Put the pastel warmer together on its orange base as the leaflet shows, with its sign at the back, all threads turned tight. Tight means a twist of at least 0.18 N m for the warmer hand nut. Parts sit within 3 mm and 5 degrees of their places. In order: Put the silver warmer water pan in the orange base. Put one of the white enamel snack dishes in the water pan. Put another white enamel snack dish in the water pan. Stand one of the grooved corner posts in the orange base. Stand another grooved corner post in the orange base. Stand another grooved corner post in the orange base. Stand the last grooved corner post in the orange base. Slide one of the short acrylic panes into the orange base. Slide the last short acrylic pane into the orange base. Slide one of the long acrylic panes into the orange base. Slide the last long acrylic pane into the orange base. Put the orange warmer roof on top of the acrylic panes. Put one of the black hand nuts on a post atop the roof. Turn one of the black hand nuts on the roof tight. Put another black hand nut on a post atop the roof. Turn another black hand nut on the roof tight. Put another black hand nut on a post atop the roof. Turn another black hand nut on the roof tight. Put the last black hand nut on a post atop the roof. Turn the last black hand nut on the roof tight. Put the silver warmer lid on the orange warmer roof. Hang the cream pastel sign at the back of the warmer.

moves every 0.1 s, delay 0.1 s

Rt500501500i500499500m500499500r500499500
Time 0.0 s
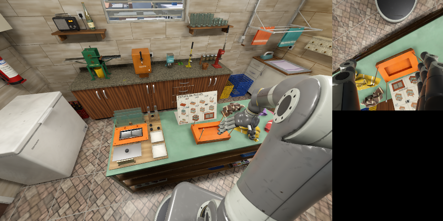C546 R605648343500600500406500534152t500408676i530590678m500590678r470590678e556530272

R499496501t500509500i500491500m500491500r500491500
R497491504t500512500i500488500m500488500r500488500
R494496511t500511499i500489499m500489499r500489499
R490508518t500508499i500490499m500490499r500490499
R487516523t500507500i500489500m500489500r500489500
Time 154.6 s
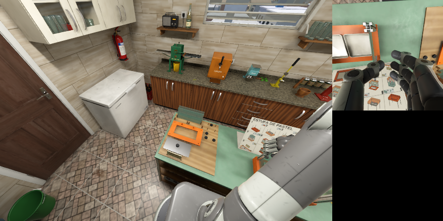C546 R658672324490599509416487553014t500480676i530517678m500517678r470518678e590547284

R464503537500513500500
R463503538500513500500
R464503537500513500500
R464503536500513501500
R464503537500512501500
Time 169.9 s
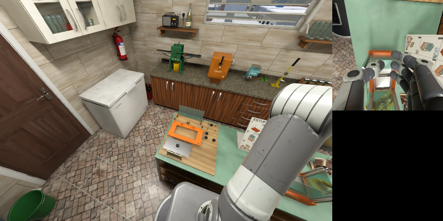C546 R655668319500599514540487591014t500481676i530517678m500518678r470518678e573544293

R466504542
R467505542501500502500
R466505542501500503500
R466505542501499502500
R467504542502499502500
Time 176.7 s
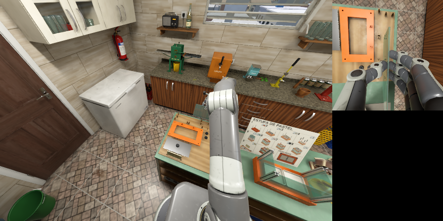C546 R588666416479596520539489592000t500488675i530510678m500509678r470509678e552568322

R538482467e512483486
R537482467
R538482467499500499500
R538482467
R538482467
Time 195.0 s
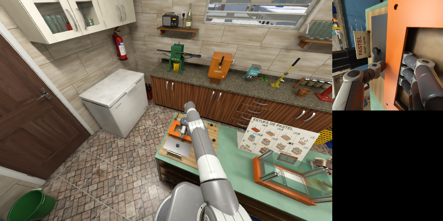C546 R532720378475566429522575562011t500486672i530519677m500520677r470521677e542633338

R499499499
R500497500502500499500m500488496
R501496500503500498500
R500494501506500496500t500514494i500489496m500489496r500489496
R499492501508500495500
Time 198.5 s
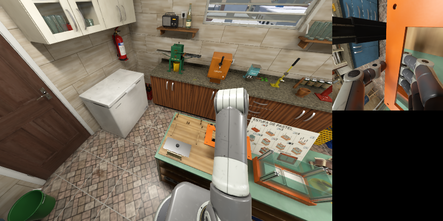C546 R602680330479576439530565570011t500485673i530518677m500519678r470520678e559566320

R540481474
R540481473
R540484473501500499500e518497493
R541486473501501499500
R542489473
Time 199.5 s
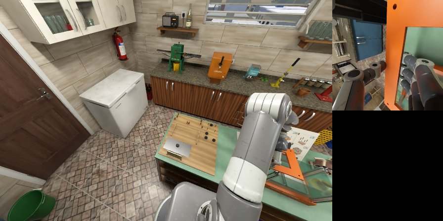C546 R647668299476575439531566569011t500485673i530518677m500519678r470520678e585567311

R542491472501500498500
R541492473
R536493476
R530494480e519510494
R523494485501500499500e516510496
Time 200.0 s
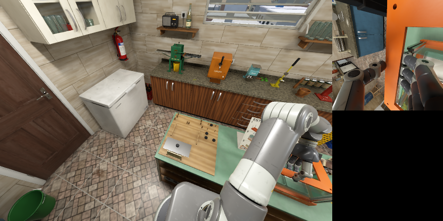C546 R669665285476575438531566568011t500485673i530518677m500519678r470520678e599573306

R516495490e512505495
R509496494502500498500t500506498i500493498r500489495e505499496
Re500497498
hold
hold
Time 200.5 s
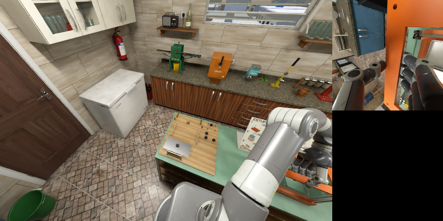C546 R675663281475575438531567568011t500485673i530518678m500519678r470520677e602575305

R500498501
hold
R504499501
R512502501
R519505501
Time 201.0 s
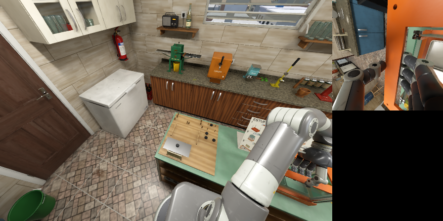C546 R676664281475575438531566568011t500485673i530518678m500519678r470520677e604577305

R522506501503500499500
R521508501
R518510500
R512512500
R506511501
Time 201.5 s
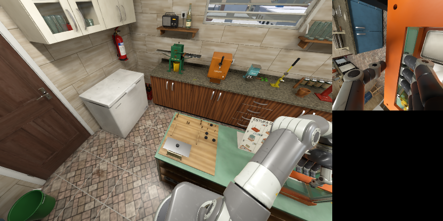C546 R687669282475575439531566568011t500485673i530518678m500519678r470520677e613588302

R502507501
hold
hold
hold
R499499500
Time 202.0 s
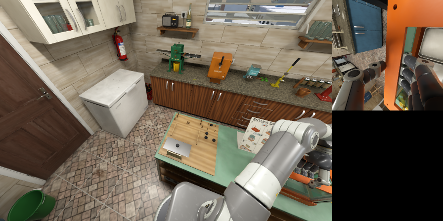C546 R688673282475575439531566569011t500485673i530518678m500519678r470520677e613589302

R499501500
R500502501
R500502501
Ri500491497m500491496
R500499501500500500500
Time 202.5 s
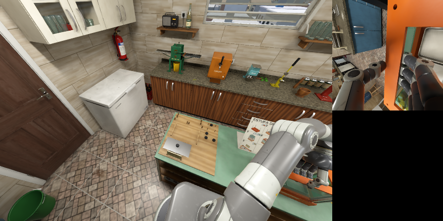C546 R687675282475575439531566569011t500485673i530518678m500519678r470520677e613590302

R501498501499500500500
R501498501498500500500
R501498501497500501500
R500498501497500501500
R501498501498500500500
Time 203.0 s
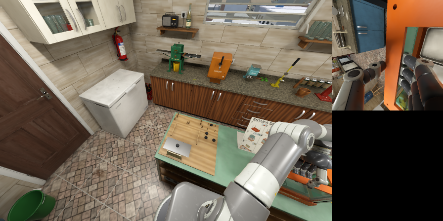C546 R688675282473570434529571564011t500485673i530518678m500519677r470520677e615596303

R500498501499500500500
R500498501500500500500
Rt500507498m500490496r500488495
hold
hold
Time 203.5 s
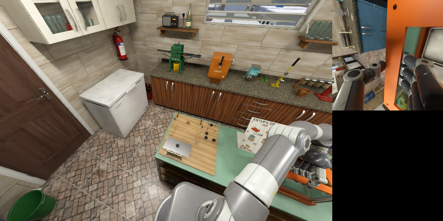C546 R687675282472568432528574562011t500485673i530518678m500519677r470520677e616598303

R500498500500500500500t500505499i500493498m500493498r500491497
Rt500502499i500498499m500497499r500497499
R501497501t500499500i500501500m500501500r500501500
hold
R501498502t500498500i500501500m500501500r500501500
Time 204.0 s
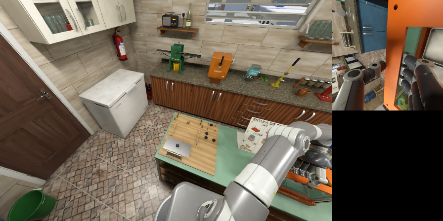C546 R688674282471567431527575561013t500484673i530520678m500521678r470521678e617599303

R501501503t500499500i500499500m500499500
R502503504t500494500i500504499m500504499r500505499
R501504504t500487502i500508500m500508500r500509500
R501506503t500486502i500510500m500510500r500510500
R501506503t500491502i500510501m500510501r500506501
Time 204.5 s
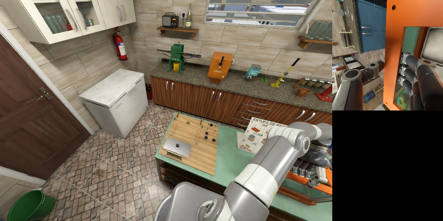C546 R688676284472567432528574561026t500476674i530522677m500526677r470528677e618601303

R501507502i500512502m500502501r500499501
R501503501m500498500r500496500
R499501501i500499500m500496500
Ri500496500
hold
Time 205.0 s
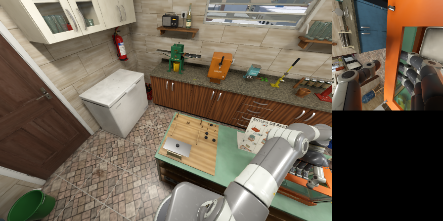C546 R689678284472568432528574562037t500470676i530533678m500530678r470530678e618603303

Ri500497500r500498500
hold
hold
R501499501
R504499508
R507497515
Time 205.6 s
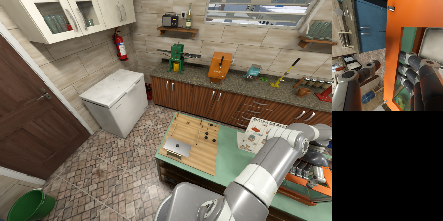C546 R689678285472568432528574562036t500470676i530529678m500529678r470529678e619604302

R507488515501500499500r500498499
R504479509503500499500
R501478503509500496500r500501500
R499483499515500494500r500501500e482447501
R498486498520500492500e478439498
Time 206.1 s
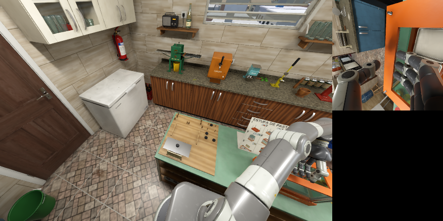C546 R691670290475575439530566569036t500470676i530529678m500529678r470528678e616594301

R499487498522500491500e477437489
R499486498523500490500
R498487497523500490500
R498488497521500491500
R499490498517500493500
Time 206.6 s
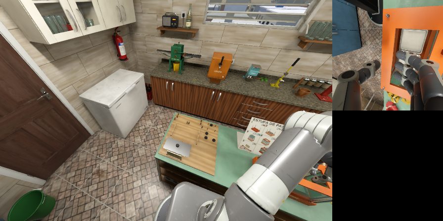C546 R691664290489596474538528588036t500470676i530529678m500529678r470528678e605564291

R500494499511500495500
hold
R500499500
hold
hold
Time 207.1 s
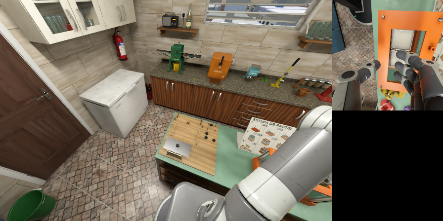C546 R691662290495599487540514591036t500470676i530529678m500529678r470528678e603558287

hold
hold
R500501499
hold
hold
hold
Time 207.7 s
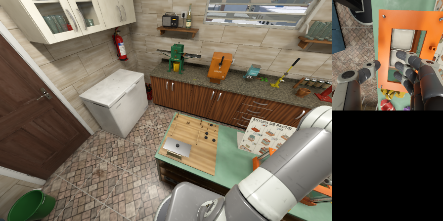C546 R691662289495599487540514591036t500470676i530529678m500529678r470528678e603558287

Rt500499500i500501500m500501500r500501501
Rt500489504i500517504m500510503r500514503
Rt500468506i500541505m500531505r500541505
Rt500448503i500571493m500545503r500570494
Rt500450498i500577477m500545498r500579478
Rt500463494i500555475m500536494r500557475
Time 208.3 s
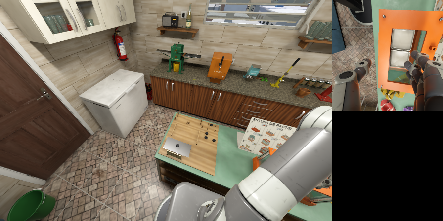C546 R691662289495599487540514591119t500427682i530595677m500570683r470593677e603558287

Ri500528482
Rt500490496i500512491r500512490
Rm500503499
R499498501t500502499m500495500r500503498
R498492503t500511499m500488500
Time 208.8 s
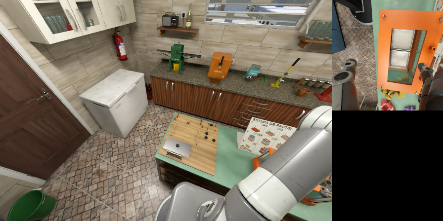C546 R691662289495599487540514591152t500409676i530624657m500589678r470625657e603558287

R495487508500499500500t500511500m500488500
R488490518501496500500t500511500m500489500
R482496529501494500500t500508500m500489500
R479499535501493500500t500507500m500489500
R478500537501493500500t500506500m500489500
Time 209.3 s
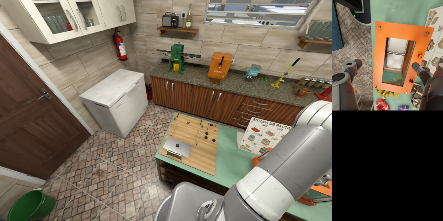C546 R684658301496599488532512594122t500424677i530624658m500570678r470625657e597554289

R478500535501493499500t500506499m500489500
R477500535501493499500t500507499m500489500
R477500536501493500500t500508499m500488500
R478499537502493500500t500509500m500488500e485499510
R478500536502493500500t500509500m500488500
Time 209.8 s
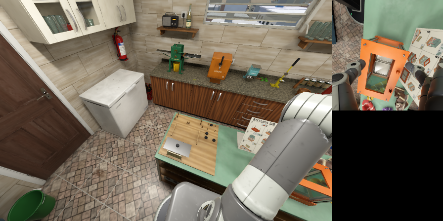C546 R672658321499600490520510598096t500434676i530624658m500553678r470625657e587552294

R477500536501493500500t500509500m500488500
R477499536501493500500t500509500m500488500
R478499536502493500500t500509500m500488500
R478500536502493500500t500510500m500488500
R478500535501493500500t500510500m500489500
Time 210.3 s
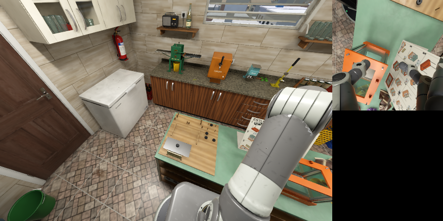C546 R659658341500600493506507600067t500446676i530624658m500536678r470625657e581551298

R479501535501493500500t500512500m500494500
R480504533502493500500t500512500m500496500
R481512531502494501500t500512500
R482520529501494500500t500512500
R482524529501494500500t500501499m500498499
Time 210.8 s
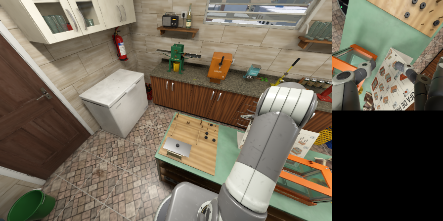C546 R648663359501600494494506600044t500462676i530624658m500529678r470625657e578555304

R481525530502494500500t500507498i500499501m500487496r500498502
R482524530502494500500t500504500i500501499m500501500r500500499
R482524529502494500500m500503501
R482524529501494500500t500503501r500501499
R482524530501494500500t500503499i500501499m500495498r500502498e495519518
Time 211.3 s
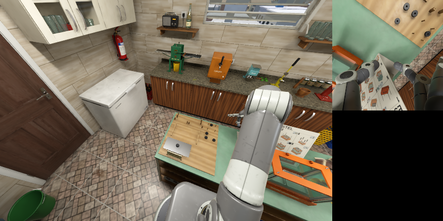C546 R638676375501600496482504598037t500467676i530623659m500528678r470621660e577564313

R481524530502494500500t500502500i500502498m500501500r500505496
R482525529502494500500
R482524529502494500500i500503497
R483524530502494500500r500501499
R482524530502494500500
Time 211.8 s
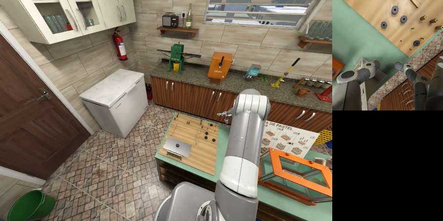C546 R628690391500600498471502596036t500469676i530622659m500528678r470625657e575576322

R482524529502494500500
R482524529502494500500
R482525529502494501500
R482525530502495501500
R483524529502495500500
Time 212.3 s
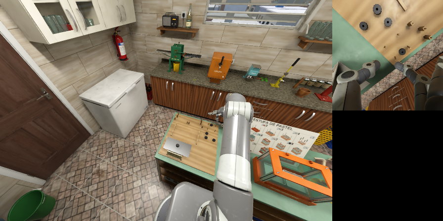C546 R618704408499600500461499592036t500469676i530622659m500528678r470625657e574593329

R484525526502495500500
R487526522501495500500
R493524514501497500500
R497519506
R499509501
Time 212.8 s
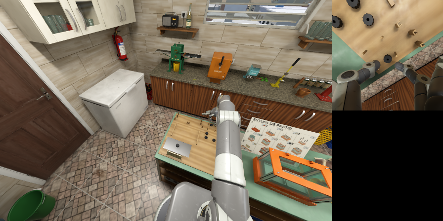C546 R612717417499600501455499589036t500469676i530622659m500528678r470625657e574610333

R500502500
hold
hold
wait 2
R500499501
hold
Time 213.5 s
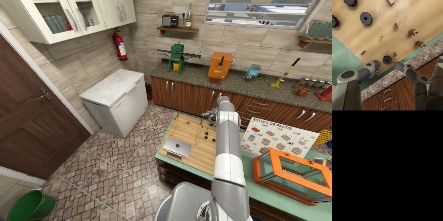C546 R612717417499600502455498589036t500469676i530622659m500528678r470625657e574610334

hold
R500502500
R501510499500499500500
R502518499
R502519499
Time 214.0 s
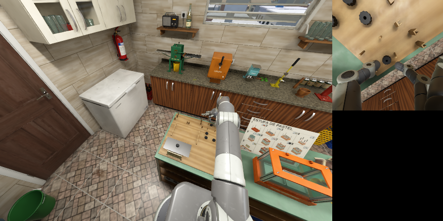C546 R612720417499600502454498589036t500469676i530622659m500528678r470625657e575613334

R501515500
R500508500
hold
hold
Rt500504500i500503498m500496500
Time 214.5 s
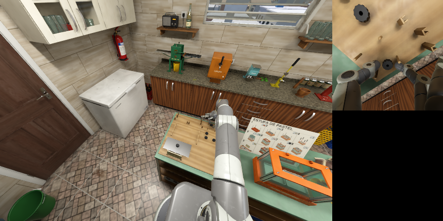C546 R612725417499600502454498589036t500469676i530622659m500528678r470625657e575617334

Rt500512500m500489500
Rm500489500
Rt500503499i500500499m500495499r500499501
Rt500505498i500494505m500490496r500495504
Rt500509496i500493506m500483493r500493506
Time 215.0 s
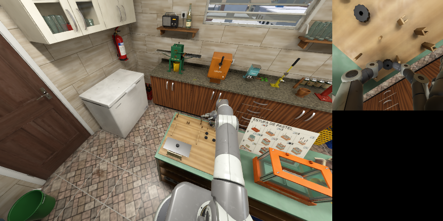C546 R612725417499600502454498589022t500476676i530623658m500521678r470624658e575617334

Rt500511496i500492506r500493506
Rt500512496i500492506m500484494r500492506
Ri500492506r500492506
Ri500492505r500492506
Ri500492505r500492505
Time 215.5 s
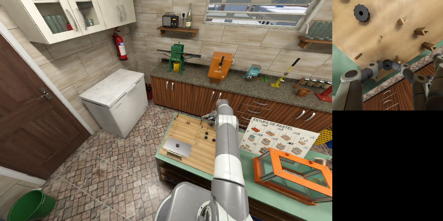C546 R612725417499600502454498589020t500477675i530611668m500520677r470612667e575617334

R500498500i500492505r500492505
R501487499i500492505
R502475496500499500500i500492504r500493504
R505468486500497500500i500492504
R509468474500495500500
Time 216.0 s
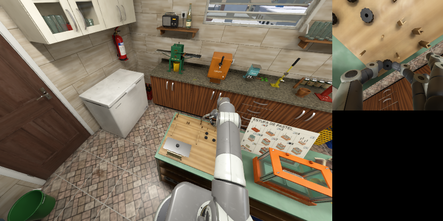C546 R614716415499600502452498588020t500477675i530599674m500520677r470602674e575606333

R514472463500492500500i500496502r500497501e501447487
R517478456499490500500
R519481453499490501500r500497501
R519480452499490501500r500496501
R519480452499490500500
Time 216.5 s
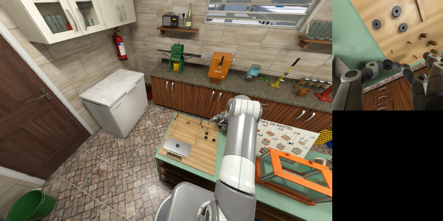C546 R623704392499600503438497578020t500477675i530595676m500520677r470597675e578579322

R518480452499489500500
R518480453499489500500
R518480453499490500500
R519481453499490500500
R518481453499490500500
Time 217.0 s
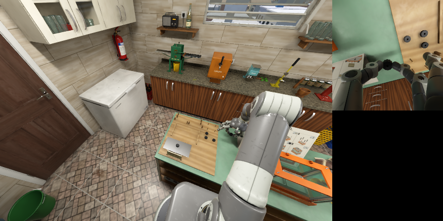C546 R633693366499600503423498564020t500477675i530595676m500520677r470594676e584560306

R518481453499490501500
R519480453499490501500
R519481453499490500500e503481473
R519481453499490500500
R518480454499490500500
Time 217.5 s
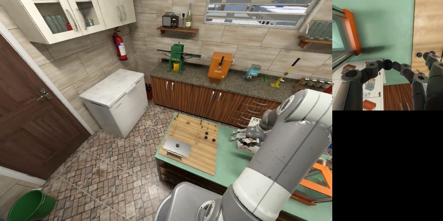C546 R643682340499600502412498547020t500477675i530595676m500520677r470594676e587548289

R519480453499490500500
R519481453499489500500
R519481453499490501500
R519482453499490501500
R518483454500490500500
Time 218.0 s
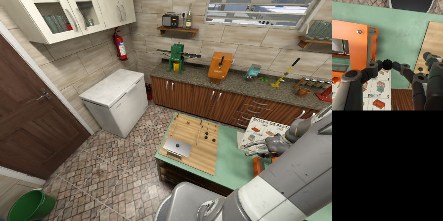C546 R653671314498600501404498529020t500477675i530595676m500520677r470594676e588541273

R516484457500491500500
R515486462499492500500
R512490471499494500500
R509493481499496500500
R504497490499498500500
